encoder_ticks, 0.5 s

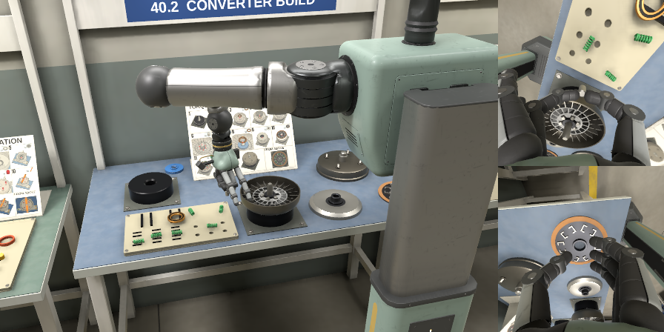R joints 100 70 -121 119 -64 -1 -44, 399 -328 123, -3 14 -99, -100 -1 3, 27, tips 0 -23 145, 23 22 146, 0 21 146, -23 22 146. L joints 93 73 -115 116 -73 -3 -28, 375 385 113, -11 -3 -99, 93 35 -11, 6, tips 0 14 129, 23 -94 135, 0 -9 131, -23 -95 135. Torso joints 847. Base. Camera -803 555 827, 87 -18 -47, -21 -98 -2
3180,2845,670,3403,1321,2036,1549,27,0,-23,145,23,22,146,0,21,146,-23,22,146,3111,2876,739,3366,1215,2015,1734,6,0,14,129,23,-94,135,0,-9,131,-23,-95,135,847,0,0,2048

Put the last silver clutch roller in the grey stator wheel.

3182,2846,671,3406,1318,2037,1550,27,0,-23,145,23,22,146,0,21,146,-23,22,146,3115,2683,768,3437,1213,2008,1995,0,0,4,124,23,-90,138,0,5,122,-23,-91,138,846,0,0,2048
